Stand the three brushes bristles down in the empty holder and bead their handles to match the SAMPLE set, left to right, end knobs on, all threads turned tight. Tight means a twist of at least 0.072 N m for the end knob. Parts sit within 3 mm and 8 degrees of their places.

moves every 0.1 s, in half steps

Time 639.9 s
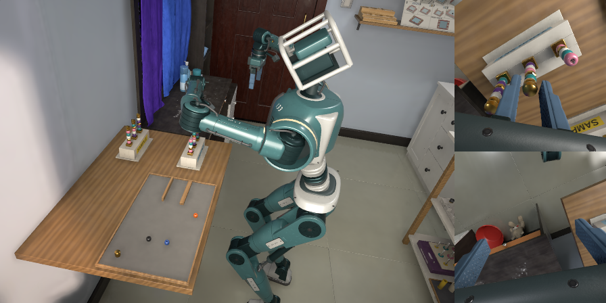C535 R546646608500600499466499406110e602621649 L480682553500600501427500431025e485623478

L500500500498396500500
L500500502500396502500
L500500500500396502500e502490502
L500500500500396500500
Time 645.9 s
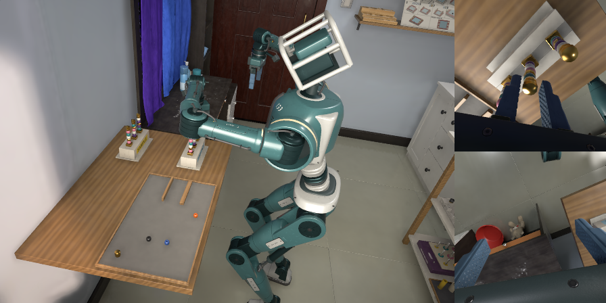C535 R546646608500600499466499406110e602621649 L481682553500600500588500547025e484630479

L500500500500400500500e500494500
L500500500500396500500
L500498500500396500500
L500500500498396500500e502490498
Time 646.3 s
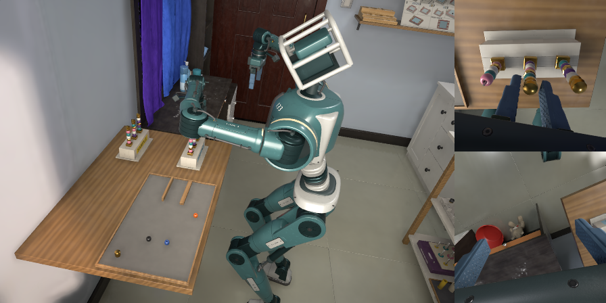C535 R546646608500600499466499406110e602620649 L481682553501600500530499595025e484629478

L500500500498396500500
L500500500498396502500
L500500500500396502500
L500500500500396500500e500494500
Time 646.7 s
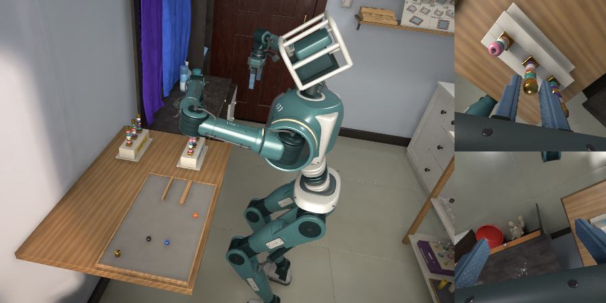C535 R546646608500600499466499406110e602621649 L480682553500600500454500589025e485628478

L500500500500396500500
L500500500500398500500e502486500
L500500500498396500500
L500498500498396500500
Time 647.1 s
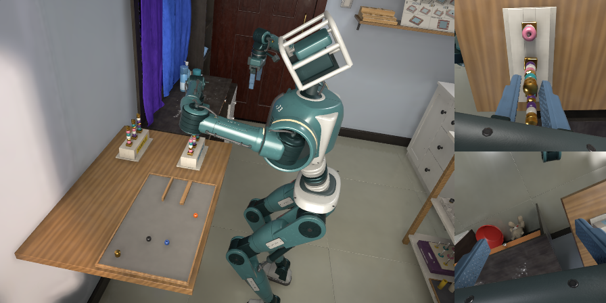C535 R546646608500600499466499406110e602621649 L480682553500600500405500531025e485625478

L500500500500396500500
L500502500500396502500
L500500500498396500500e502488502
L500500500500398500500
